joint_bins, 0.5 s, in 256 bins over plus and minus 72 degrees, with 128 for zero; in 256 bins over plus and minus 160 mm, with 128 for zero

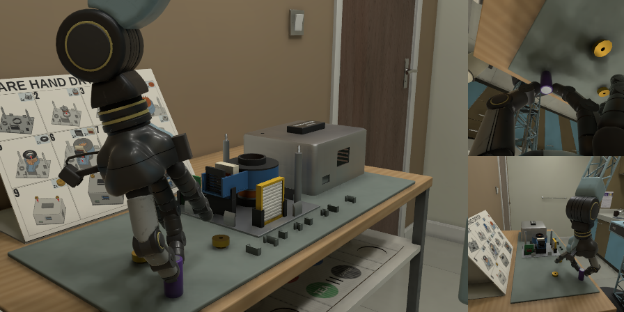R joints -28 35 8 112 -9 49 89, 510 297 62, -19 -18 -97, 68 -73 0, 18, tips 0 -21 175, 30 120 161, 0 20 177, -30 120 161. Torso joints 521. Camera 14 625 339, 73 -64 -24, -66 -75 -1

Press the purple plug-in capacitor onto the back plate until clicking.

135 125 127 125 128 134 120 6 128 127 129 128 118 134 128 128 128 128 119 134 128
